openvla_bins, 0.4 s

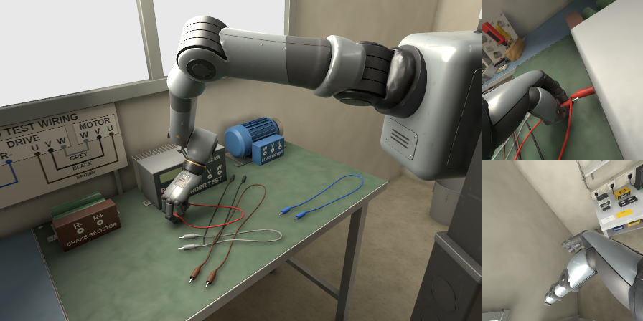R 687 -491 905, -61 5 79, 79 1 61, 96, tips 17 -13 122, 29 106 123, 6 107 125, -18 107 121. L -181 155 916, -2 85 52, 58 -42 70, 6, tips 18 -37 122, 25 -61 124, 6 -59 123, -13 -42 57. Base. Camera 566, -3 -89 -46

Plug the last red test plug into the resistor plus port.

128 128 128 128 128 128 255 128 128 128 128 128 128 128 128 128 128 128 128 120 110 107 134 125 144 0 128 131 129 129 128 129 128 127 128 128 127 127 128 128 128
